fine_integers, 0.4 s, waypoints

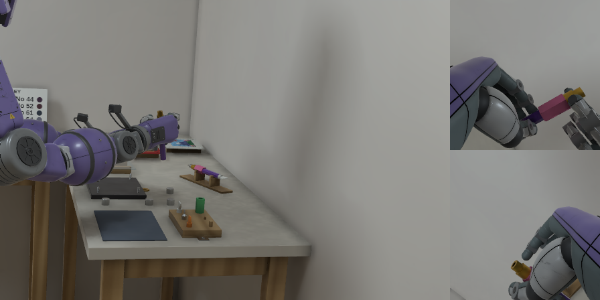R 463 119 230, 7 100 6, 98 -8 15, 21, tips 15 22 124, 15 72 126, 7 44 72, -10 40 64. L 469 140 168, 69 -73 3, -71 -68 -18, 7, tips 15 -35 123, 25 -57 126, 7 -58 125, -10 -42 56. Base. Camera 217 -1682 528, 22 96 -20, 97 -21 8
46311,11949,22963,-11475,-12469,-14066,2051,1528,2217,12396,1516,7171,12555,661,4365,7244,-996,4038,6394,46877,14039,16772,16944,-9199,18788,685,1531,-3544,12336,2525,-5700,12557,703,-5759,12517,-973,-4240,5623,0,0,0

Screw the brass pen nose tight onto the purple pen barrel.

46072,8837,22770,-11474,-12470,-14066,2037,1546,2224,12400,1507,7133,12573,658,4388,7315,-1004,4045,6568,46881,14037,16787,16941,-9198,18790,0,2311,-7939,9544,1797,-3173,11241,406,-3347,10998,-971,-4243,5616,-2,-6,0
